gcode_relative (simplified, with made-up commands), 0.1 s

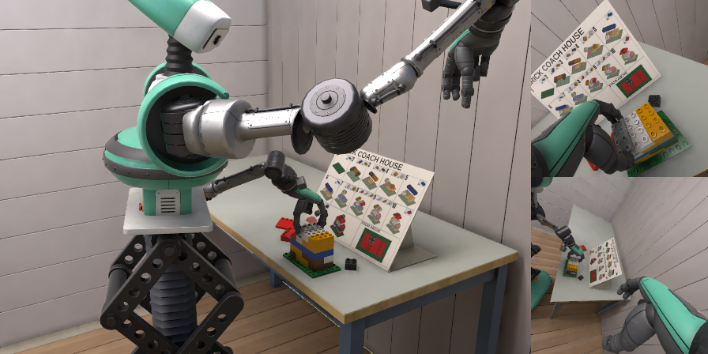R 524 -308 1287, 0 1 -100, 27 96 1, 77, tips 15 1 124, 24 93 125, 6 92 125, -10 40 66, -22 39 59. L 363 113 866, -1 0 -100, -95 -30 1, 58, tips 15 -9 124, 24 -81 126, 7 -82 125, -10 -43 56, -22 -42 51. Base. Camera -20 -1161 1426, 19 94 -30, 98 -20 -1

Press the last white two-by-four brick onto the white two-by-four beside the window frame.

T1 G91 G1 X0.0 Y0.0 Z0.0 A0.0 B0.0 C0.0 S77.0
T2 G91 G1 X0.0 Y0.0 Z0.0 A0.0 B0.0 C0.0 S42.8
